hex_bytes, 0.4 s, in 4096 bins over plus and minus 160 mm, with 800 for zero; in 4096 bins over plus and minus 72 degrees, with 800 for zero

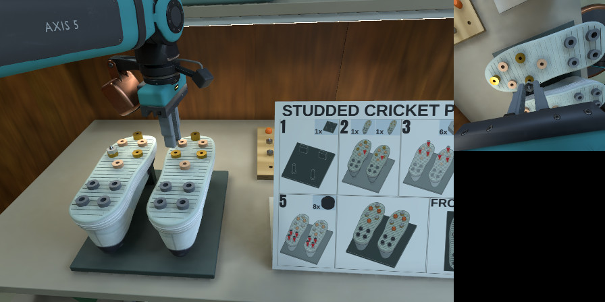R -121 294 498, 0 100 0, -21 0 -98, 17. Base. Camera 478, -3 55 83, 100 5 0

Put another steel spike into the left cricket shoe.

801807899800800800E57800800800
